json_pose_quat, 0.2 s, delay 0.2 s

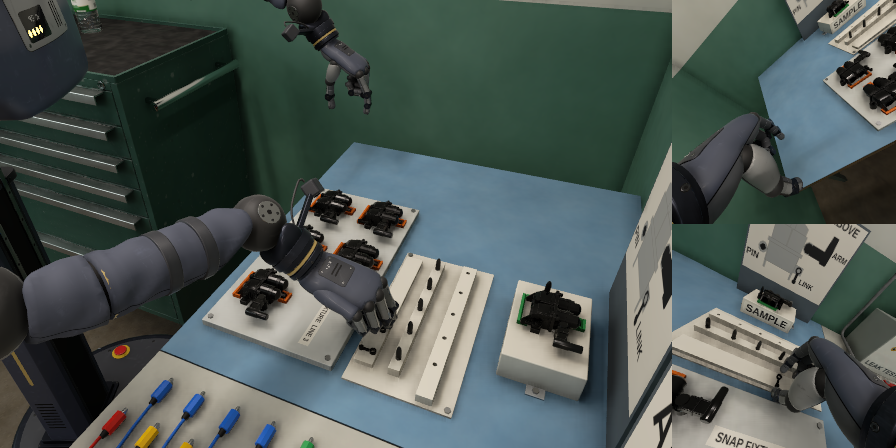R 584 -238 20, 29 10 -95, 85 -49 21, 14, tips 15 27 125, 15 67 126, 6 43 74, -10 40 66, -22 39 60. L 567 298 122, 1 0 -100, -91 42 -1, 45, tips 15 -6 124, 15 -87 125, 6 -44 74, -10 -40 66, -22 -39 60. Base. Camera 533 -740 552, 0 81 -59, 100 -1 -2
{"right": {"position": [0.584, -0.238, 0.020], "rotation": [0.033, 0.849, 0.505, 0.152], "gripper": 0.014, "thumb": [0.015, 0.027, 0.125], "index": [0.015, 0.067, 0.126], "middle": [0.006, 0.043, 0.074], "ring": [-0.010, 0.040, 0.066], "little": [-0.022, 0.039, 0.060]}, "left": {"position": [0.567, 0.298, 0.122], "rotation": [0.002, -0.539, 0.842, -0.003], "gripper": 0.045, "thumb": [0.015, -0.006, 0.124], "index": [0.015, -0.087, 0.125], "middle": [0.006, -0.044, 0.074], "ring": [-0.010, -0.040, 0.066], "little": [-0.022, -0.039, 0.060]}, "base": [0.000, 0.000, 0.000]}

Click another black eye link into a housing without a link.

{"right": {"position": [0.585, -0.239, 0.014], "rotation": [0.034, 0.849, 0.505, 0.152], "index": [0.015, 0.067, 0.125], "middle": [0.006, 0.044, 0.073], "ring": [-0.010, 0.040, 0.065], "little": [-0.021, 0.039, 0.059]}, "left": {"index": [0.015, -0.087, 0.126], "ring": [-0.010, -0.041, 0.065], "little": [-0.021, -0.039, 0.060]}}
